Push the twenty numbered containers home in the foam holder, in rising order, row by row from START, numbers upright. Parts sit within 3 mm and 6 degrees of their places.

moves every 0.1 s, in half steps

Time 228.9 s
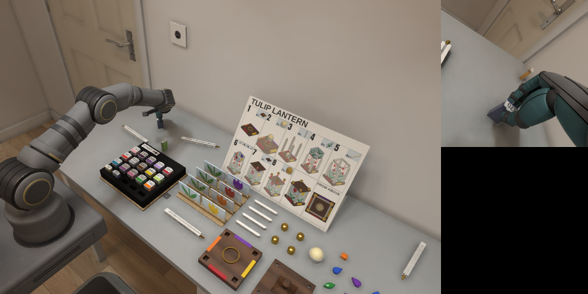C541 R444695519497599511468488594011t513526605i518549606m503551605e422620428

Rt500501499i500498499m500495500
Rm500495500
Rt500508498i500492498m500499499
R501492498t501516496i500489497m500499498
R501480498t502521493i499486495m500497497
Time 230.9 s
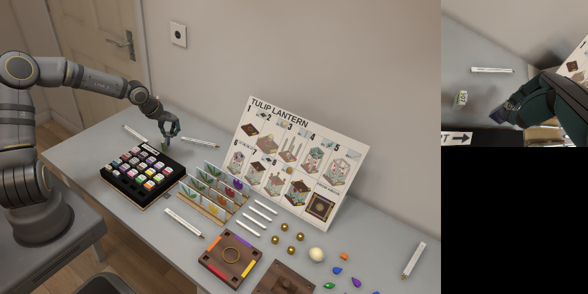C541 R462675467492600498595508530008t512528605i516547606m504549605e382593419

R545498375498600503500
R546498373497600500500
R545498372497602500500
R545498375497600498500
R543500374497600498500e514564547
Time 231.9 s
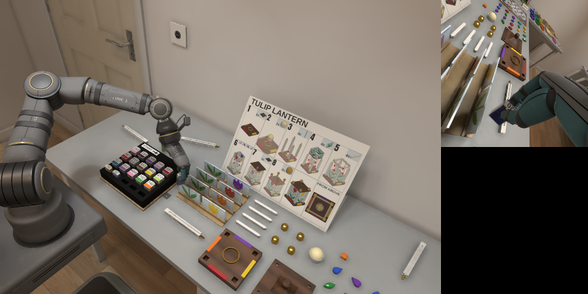C541 R480675416498600504544504411008t513528605i515548606m503548604e387614434

R544500377488598496500t503519493m501498499
R544500377487600497500
R544500377486600499500
R544504379486598502500e648548467
R542510385485598503500t501519493i502484493m500497499e651550448
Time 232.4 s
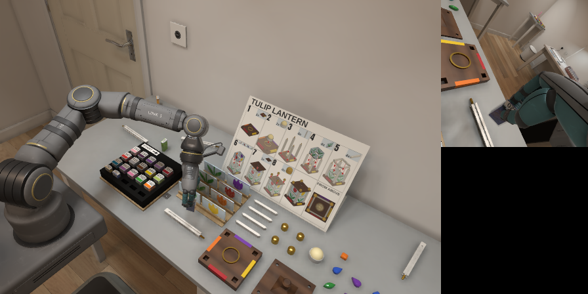C541 R489675390499600495475495403008t514528605i515548606m504548604e413623433

R534520405486586504500e634548440
R525526433489570504500
R514526463495546503500i498487495
hold
R501508496499510502500
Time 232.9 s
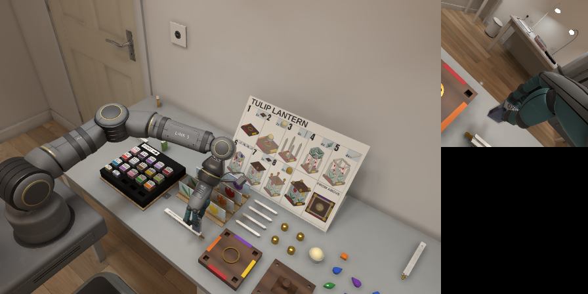C541 R492679379493599491440488421008t512528605i519547606m503550605e433631423

hold
R500500500
Rt504519494m500495498
hold
B500506500
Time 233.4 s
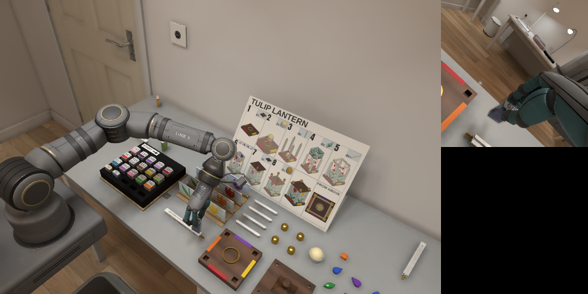C541 R492680379493599490439488421008t512528605i519547606m503550605e433631423

B500516500
B500528500
B500539501
B500549501
B500557501
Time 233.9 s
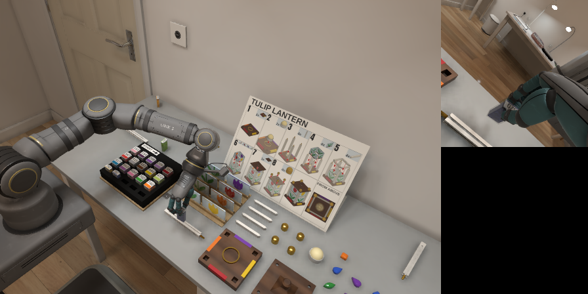C541 R478680390493599490440488421008t512528605i519547606m503550605e421631432

B499564500
Rt505519493i498486494 B499568501
B500570501
B500570501
B500568500
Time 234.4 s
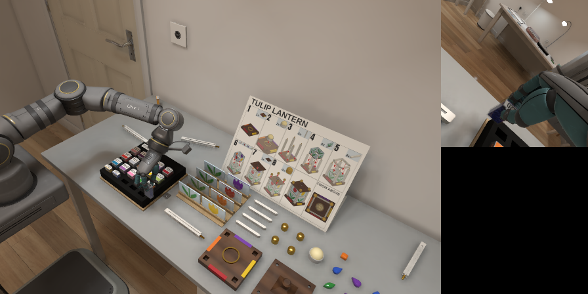C541 R450680412493599490440488421008t514528605i517548606m503549605e394631453

B499564501
B500558501
B500550501
B500540500
Rt502519493i499484494 B500528500
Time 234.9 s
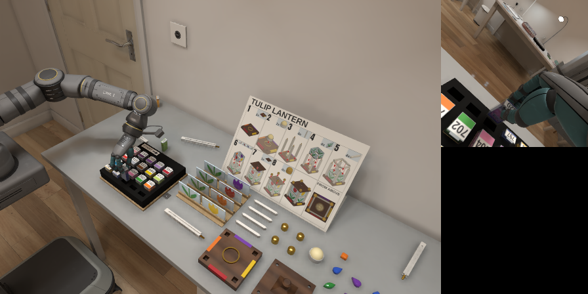C541 R429679428493599490440488421008t514528605i517548606m503549605e371631470

B500517500
hold
hold
hold
hold
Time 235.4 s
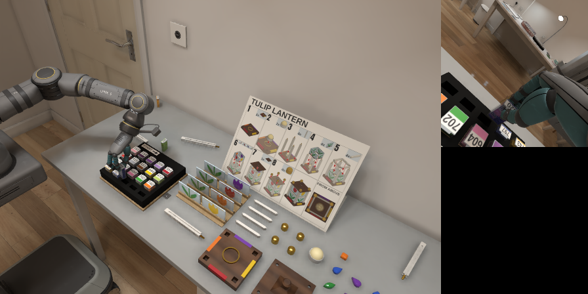C541 R428680430493599490440488421008t514528605i515548607m503548605e368631473

hold
R502506497501492496500t501519493
R504514495500486490500
R504520495500484490500
R502522497501488493500
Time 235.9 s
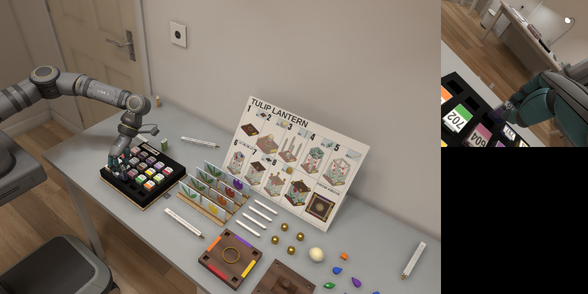C541 R428682429498599490445491417008t513528605i515548607m503548605e366631475

R502518497
R501514498
hold
hold
hold
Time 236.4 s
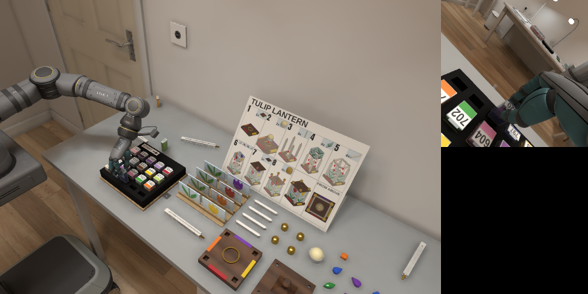C541 R428684429499600490446491416008t513528605i515548607m503548605e365632475

Rt501518493i501483493m500497499
hold
hold
R500500500498504499500
R500502500498506499500
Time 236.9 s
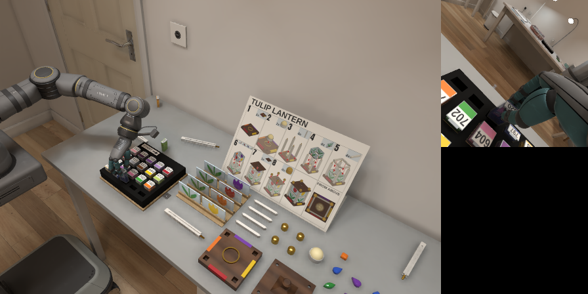C541 R428684429499600490445491417008t512527605i516547606m503549605e365632475

R500508500
R501514498
R501518498
R500520500
hold
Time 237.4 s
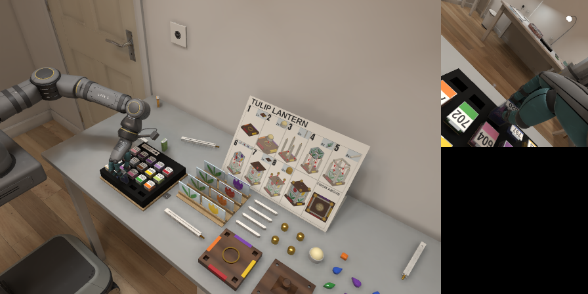C541 R428686428499599489444491418008t511529604i516548606m503549605e366633475

R502518501
hold
hold
Rt502516495m501494498
R502510501500500500500
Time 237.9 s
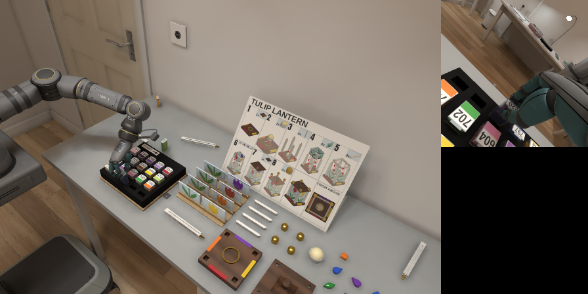C541 R428687428499599489444491418008t512529604i516549607m503549605e366633475

R500504503
R499496502
R500490500
R500486500
R500486500
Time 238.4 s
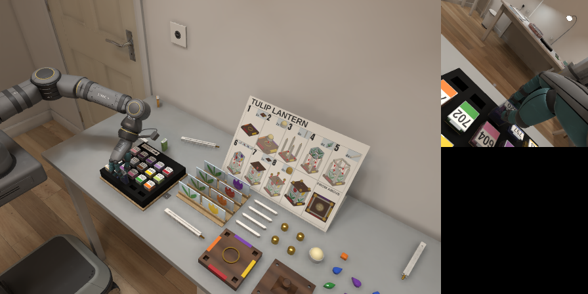C541 R428686429499599490444491418008t512527605i516548606m503548605e365633475

hold
R498490499
hold
hold
hold
R500496500503506502500
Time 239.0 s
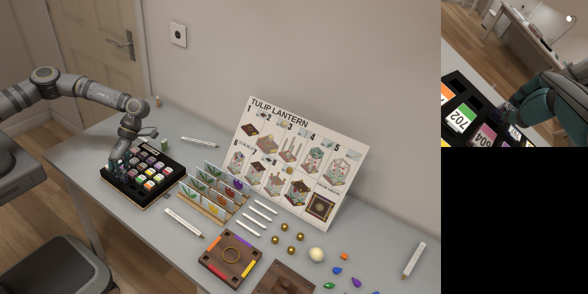C541 R428684428499599490444491418008t512527605i516547606m503548605e365632475

R503494500506512502500
R503496500506512502500
R503500500
R500502500
R500502500500502500500
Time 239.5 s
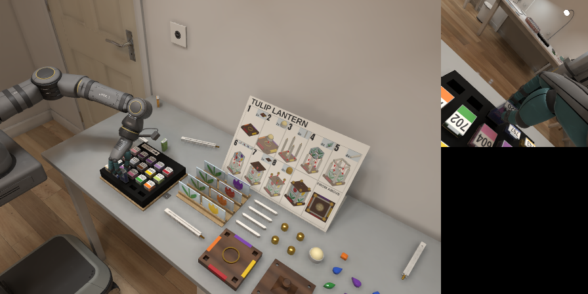C541 R428684428498600492439493421008t512527605i516547606m503548605e368631473

hold
hold
hold
R500502500
R500504500
R500510500500502500500t502519493i501485494
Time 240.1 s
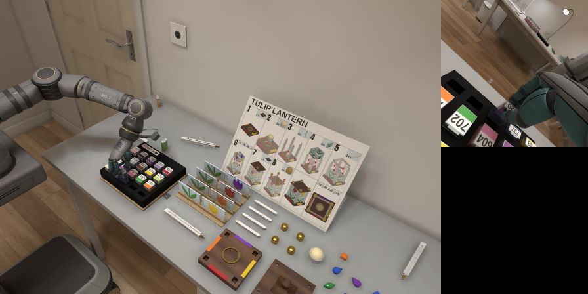C541 R428685428498600492439492421008t512527605i516547606m503548605e368631473

R500514500
R500518500
R500520500i499487495m500496497
hold
R503518500
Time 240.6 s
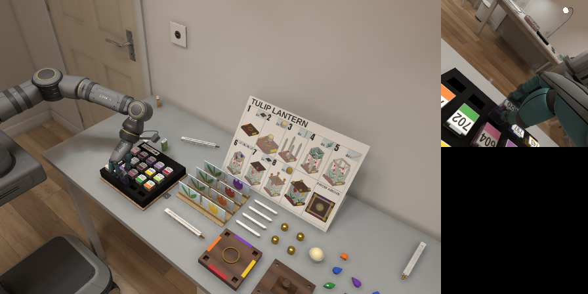C541 R428687428498600492438493422008t513528605i520547606m503549605e368632473

hold
R500510500
hold
hold
R500504500t500509498i498493498m500498500
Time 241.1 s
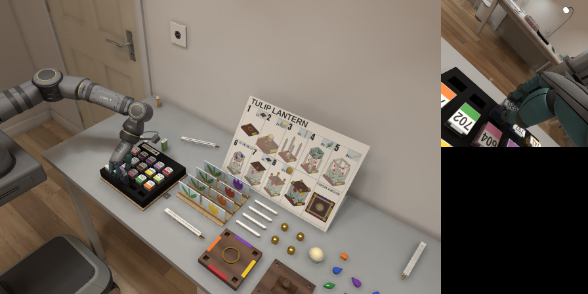C541 R428687428498600492438493422008t513528605i520547607m503549605e368632473

R500498500t499500500i500499500m500499500
R500494500503498500500t500499500i500501500m500501500
R500486500505498497500t500499500i500501500m500502500
R502470501513500493500t500498499i500502499m500502499e490478503
R505456504519500489500t500498499i500502499m500503499
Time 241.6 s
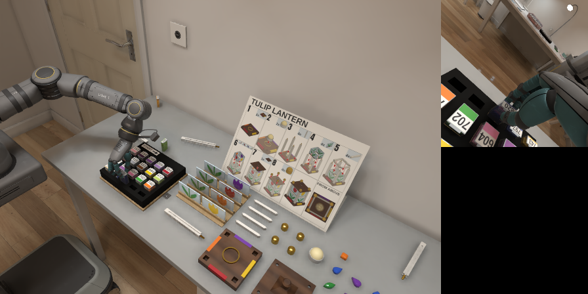C541 R428684429500600496438497422014t512525605i520551607m503552605e367631473

R511462511523500487500t500492500i500513499m500508500
R518478519523500487500t500494500i498511498
R516498518517500491500t500497500i498507499m500504501
R510510510509500495500i498500500
R503522505
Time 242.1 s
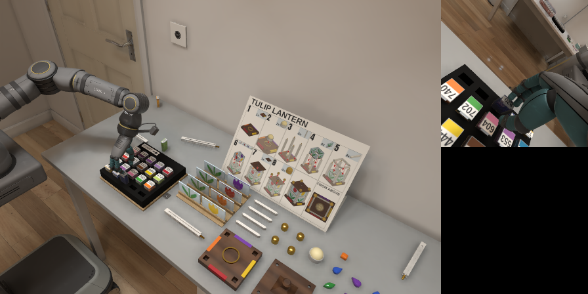C541 R431681432507599509438511422027t512520604i518560606m503558605e367625472

R502530501i500498500
R500538500
R502550501
R503560502m500504501
R503564502i500504502m500506502
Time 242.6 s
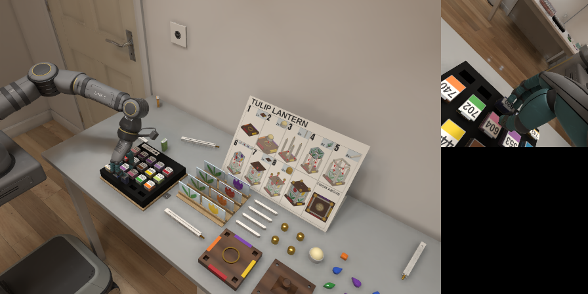C541 R431686431507599507438510422021t512520604i517554603m503554603e367627473

R505556504i500506502
Ri501506503m500508503
R506532505i501507503m501508503
hold
Ri501507503m500507503
Rm500507503
R506520502t500496500i502513502m500513502
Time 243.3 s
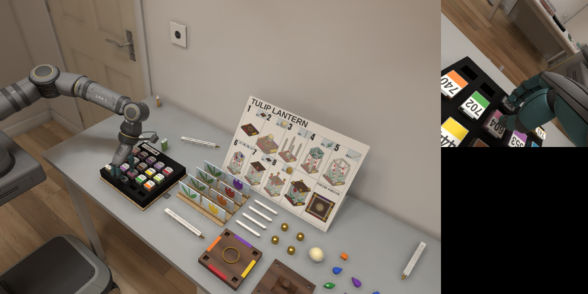C541 R430689432507599507438510422024t512520604i517556605m504557605e368629473

R506510502i502515501m500513502
R508492509503494500500i502515501m500514502
R510468516502488501500i502515501
R518452535499470502500e485486509
R529450561496448502500i499497499m500499499e476490517
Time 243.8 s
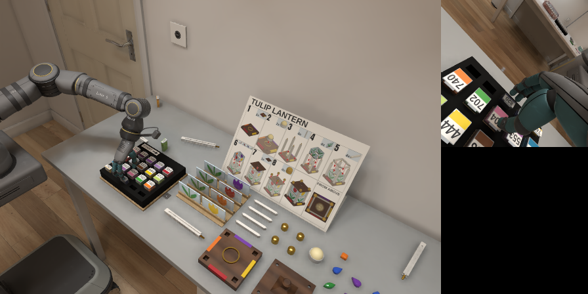C541 R432686434506599508443510418043t512516604i519572606m504571607e367627473

R537464583492428504500i499492499m500493498
R541480593489416504500i499492499m500492498
R543490597488410503500
R543496597489408501500
R543498597488408499500i500499500
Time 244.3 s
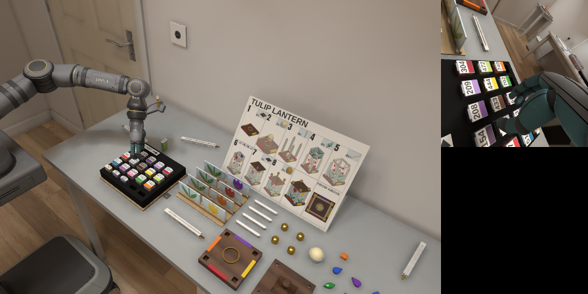C541 R440681452500600503496503400035t512516604i518564605m504564605e360627478

R542500599488408499500
R542500599488408496500e461508523
R542500599489408494500
R541504596491410493500
R538508591492410491500
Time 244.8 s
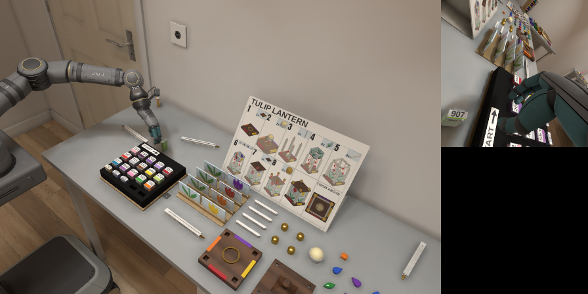C541 R449681472503600495558494418035t512516604i518563605m504563605e353628482

R532516576492418491500
R522520553495434491500
R513518528497456495500
R506512512
hold
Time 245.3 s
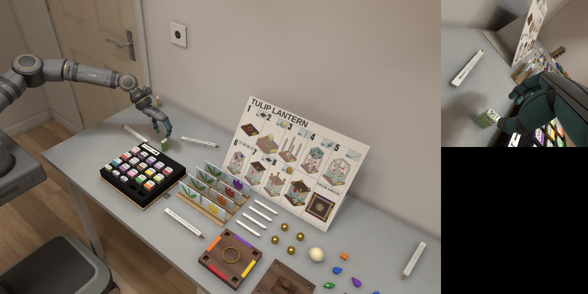C541 R453684483510599494586488451035t512516604i518563605m504563605e349626483

R501502498501498498500
hold
hold
hold
R501522498t500502500i500497500m500498500
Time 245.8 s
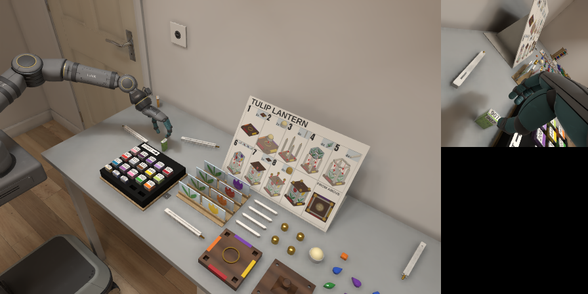C541 R454684483511599495587488452035t512516604i518563605m504563605e348626483

R503542500499502502500t500504500i500495500m500496500
R503556500t500504500
R502554501t500504500i500495500m500496500
R500542500500500500500t500504500i500495500m500496500
R500528500t500504500i500495500m500496500
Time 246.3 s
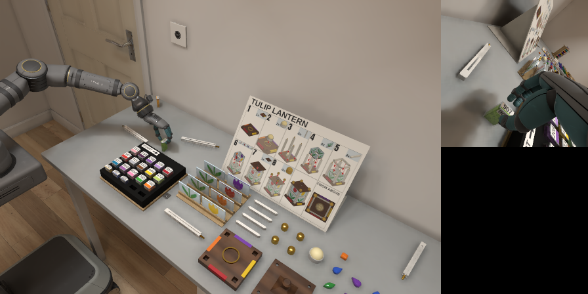C541 R454694483510599494586488451024t512521604i518556605m504558605e350631484

Rt500504500i500495500m500496500
Rt500504500i500495500m500496500
Rt500504500i500495500m500496500
Rt500504500i500495500m500496500
Rt500504500i500495500m500496500
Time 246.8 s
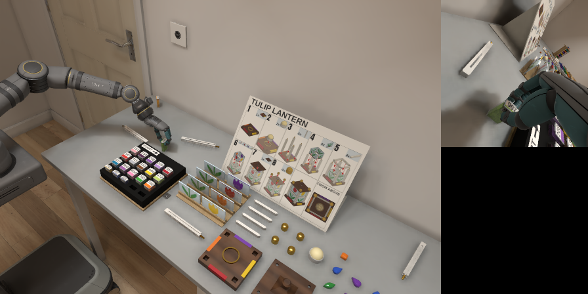C541 R454695483510599494586488451012t513526605i518550606m504552605e350631484

Rt500499500i500499500m500496501
R498492499m500496500
R498478499t500503499i499497499m499500500
R500448497502496501500t501511497i499493498m500500499e492468497
R501410496503488505500t502517495i499490496m500498498e493442489
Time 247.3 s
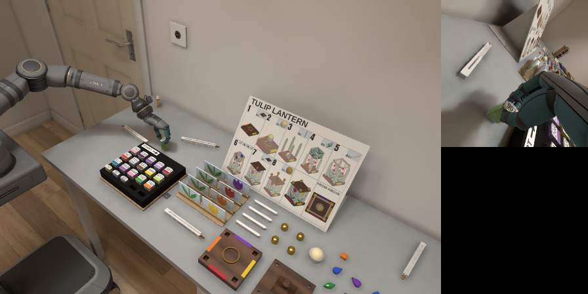C541 R454692483510599494587488451010t512526605i518548606m503550605e350629484

R497394472506472512500t502519494i499488496m500495498e494398472
R486402430508450522500i499488495
R474434388509430527500t502517494m500495498
R465466363506418528500
R459486355503412522500
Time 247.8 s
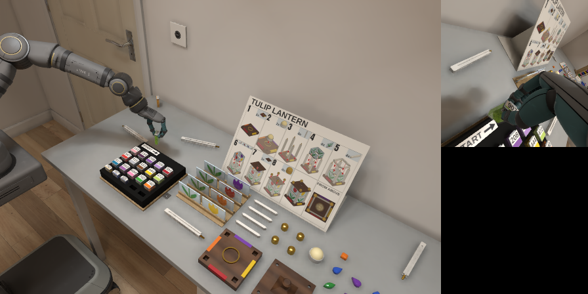C541 R450676468497600501599503483008t512528604i517548606m503549605e352601469

R459492355500408513500
R457492354500408503500
R457490354503406492500
R457500354508408483500e513474367
R459514361513408477500
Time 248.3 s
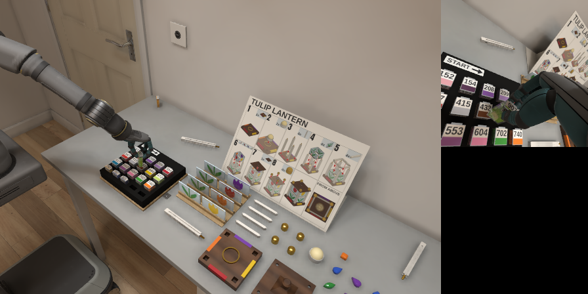C541 R441676438494600498589506545008t512528604i517548606m503549605e357583433

R468526386517418475500
R481534421519434476500
R491532457515456484500
R496522482
hold
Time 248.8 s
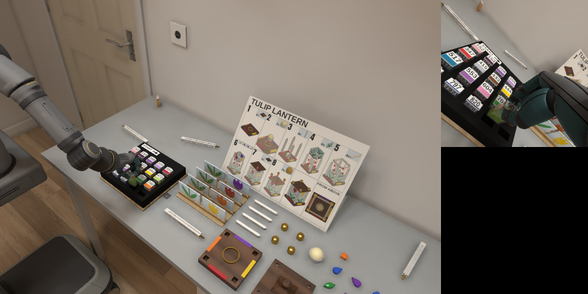C541 R437681423507599510561488578008t512528604i517548606m503549605e365588421

hold
hold
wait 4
R500502503
hold
hold
